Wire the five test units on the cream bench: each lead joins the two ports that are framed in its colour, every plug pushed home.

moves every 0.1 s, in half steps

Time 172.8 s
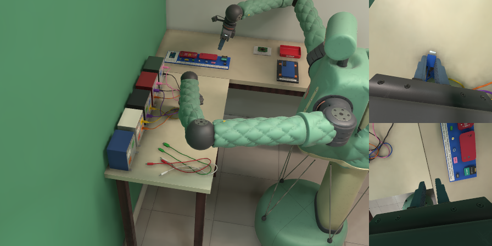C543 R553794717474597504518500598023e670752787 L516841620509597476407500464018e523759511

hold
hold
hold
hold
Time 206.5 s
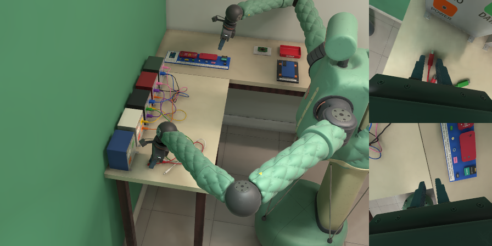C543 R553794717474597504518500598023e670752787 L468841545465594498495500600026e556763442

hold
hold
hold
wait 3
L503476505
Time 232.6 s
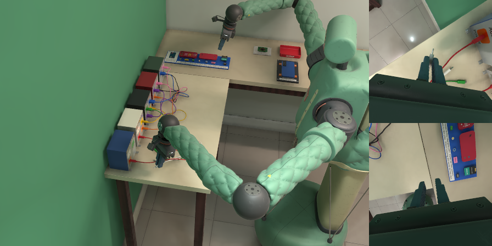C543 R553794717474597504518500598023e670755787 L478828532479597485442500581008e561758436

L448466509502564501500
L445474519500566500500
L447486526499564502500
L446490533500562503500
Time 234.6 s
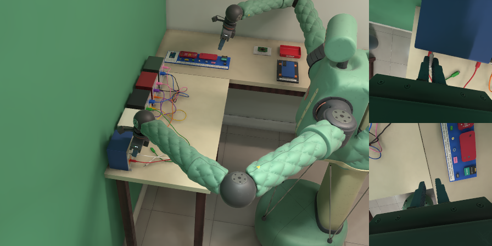C543 R553794717474596504518500598023e670753787 L451822543475597505518500598008e551758447

L487498503
L487498503
L486498501
L483498501
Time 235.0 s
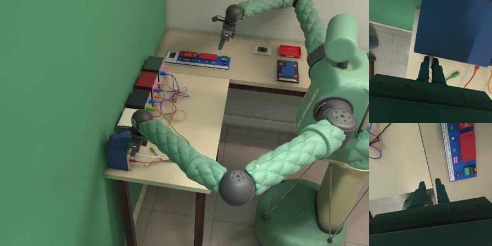C543 R553794717474596504518500598023e670753787 L450822543476597504518500598008e550758449

L482500503
L482498503
L476498503
L498500499500500500500
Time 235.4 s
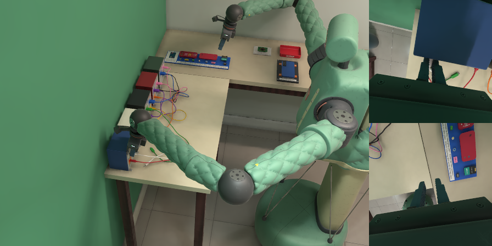C543 R553794716474596504518500598023e670753787 L449822543478597504518500598008e549758450

L501498498500500506500
hold
hold
hold
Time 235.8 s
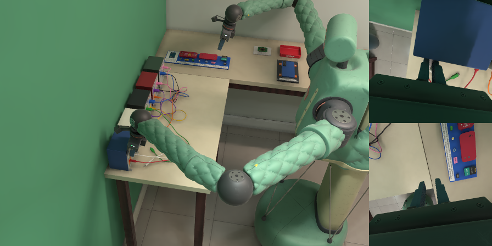C543 R553795717474597504518500598023e670753787 L449822543476597504518501598008e550758449

hold
L503498500503500503500
hold
hold
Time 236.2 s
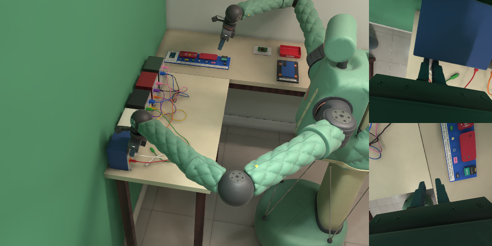C543 R553794717474597504518500598023e670753787 L449822543475597505518500598008e550759449

L504496498500500500515
hold
hold
hold
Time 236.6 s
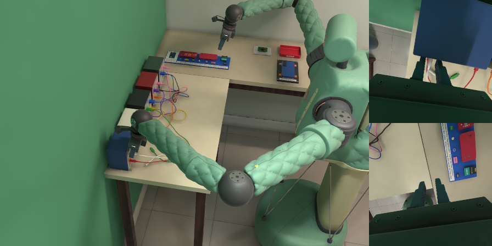C543 R553794717474597504518500598023e670754787 L449822543475597505517500598023e550758449

L504494498
L504482498
L508470499499498502500
L519474505499484502500
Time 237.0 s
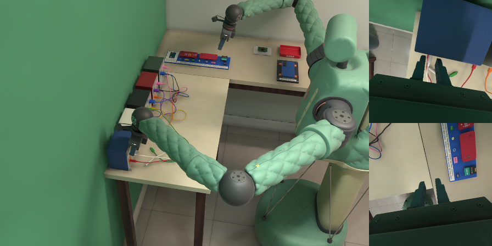C543 R553794717474597504518500598023e670753787 L450819543475597504517500599023e551757448

L531488513500466500494
L537506518500452500500
L540518521500444500500
L537524518500442500500e481502526
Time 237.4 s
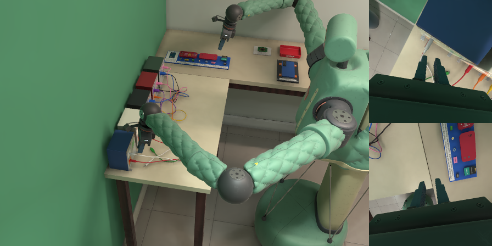C543 R553794717474597504518500598023e670753787 L458820547475597494480500598017e549757450

L536526517500442500500e478502529
L533530517500440500500e477508530
L531534516502442501500e476514532
L524538509500444500500
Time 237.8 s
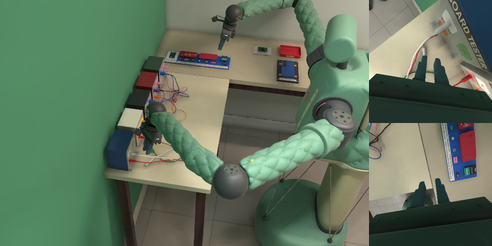C543 R553795717474597504518500598023e670754787 L464827551478596485442500581017e546757454

L515536504500450500500
L509536502500464500500
L504530498500480500500
L503516497500490500500
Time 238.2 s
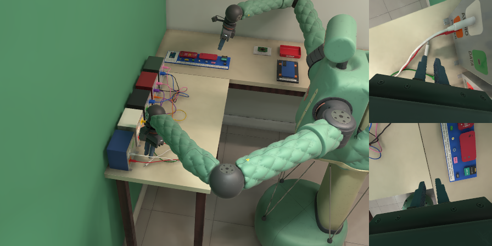C543 R553794717474597504518500598023e670754787 L465835552483596480424500566017e544760458

hold
hold
hold
L498508480502502501500
L498520465502504501500
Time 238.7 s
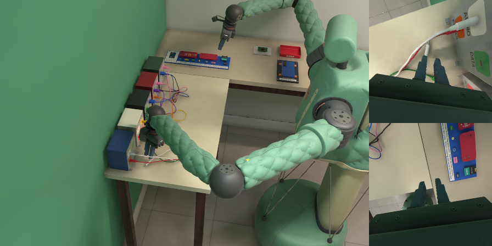C543 R553794717474597504518500598023e670754787 L465835551483596480424500565017e544761457

L499528467
L500526487
L500516497
hold
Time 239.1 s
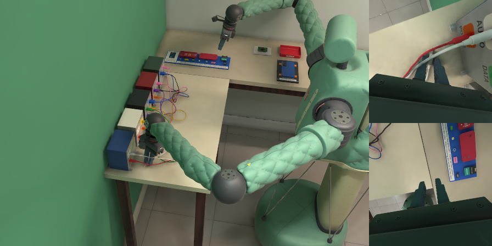C543 R553794717474597504518500598023e670754787 L465841547482596481425500566017e545764455

hold
L503496497500500500483
L503498497
hold
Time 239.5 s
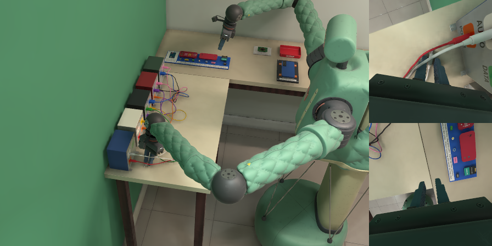C543 R553794717474597504518500598023e670754787 L465841547482596480425500566017e545764455

hold
hold
hold
L516488518501504498500
L529476537501512498500
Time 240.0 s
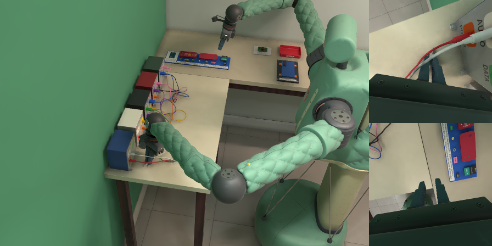C543 R553794717474597504518500598023e670754787 L466840548483597481426500567007e545764455

L531460544500530500500e490482515
L523452541500548500500e496478507
L518446541500560500500e498478506
L513452540501560498500e496488507
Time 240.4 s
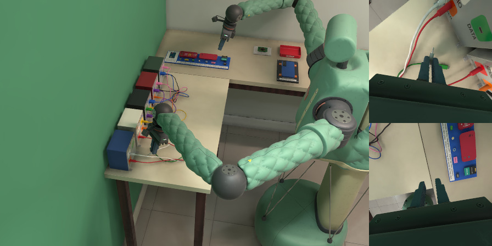C543 R553795717474596504518500598023e670754787 L471833556478597485445500583007e545759456

L504450545501560498500e491484514
L504462551501562498500e488490521
L501470558500562500500
L494476560500558500500
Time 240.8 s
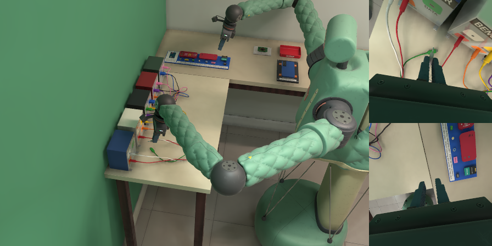C543 R553795717474597504518500598023e670754787 L472824568475597498491500600007e544756458

L477480559502548501500
L463492547502532501500
L457496529500516500500
L462496515500506500500
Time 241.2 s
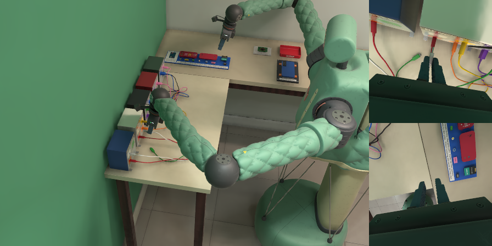C543 R553794717474597504518500598023e670754787 L465822579475597504517500599007e539756466

L477498502
L493498499
hold
hold
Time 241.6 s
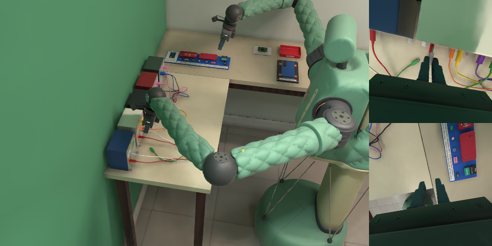C543 R553794717474597504518500598023e670754787 L461822579475597504518500598007e538756467

L501498498502500501500
L496498499502500507500
L493498499503500513500
L490498499502500510500
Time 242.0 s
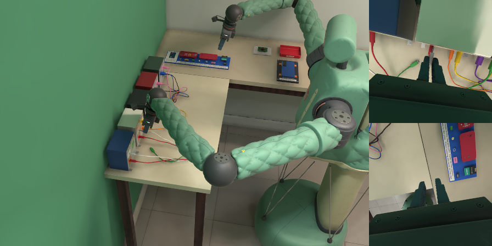C543 R553794717474597504518500598023e670754787 L460822580471596505518500598007e538757467

L490496499
L489496501
L483496501
L479498503e491498516
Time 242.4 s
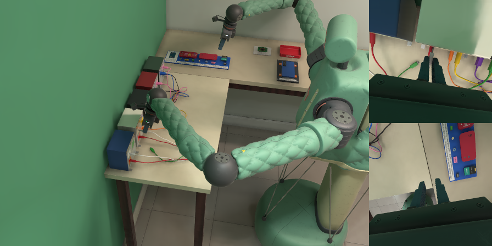C543 R553794717474596504518500598023e670754787 L460822580471596505518500598007e538757467

L475498502502500507500
L472498502
L472498502
L501498498500500500500
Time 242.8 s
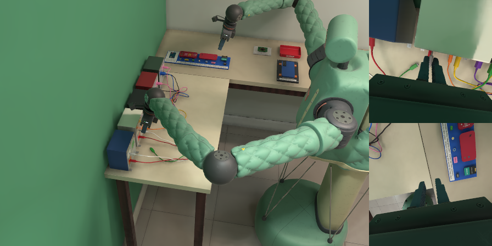C543 R553794717474597504518500598023e669754786 L458822580472596505518500598008e537756469

hold
hold
hold
hold
